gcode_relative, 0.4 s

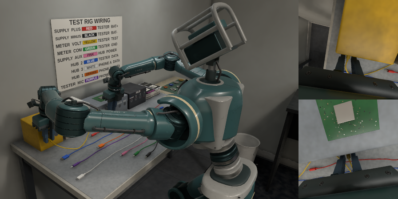R 531 13 62, 18 0 -98, 0 -100 0, 18. L 531 376 61, 19 -1 -98, 0 -100 1, 18. Base. Camera -298 853 611, 53 -76 -38, -81 -59 4

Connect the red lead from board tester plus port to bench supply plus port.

T1 G91 G1 X-4.1 Y-3.3 Z15.4 A0.0 B0.0 C-0.7 S18.0
T2 G91 G1 X-3.1 Y-0.1 Z10.4 A0.0 B-0.1 C0.2 S18.0
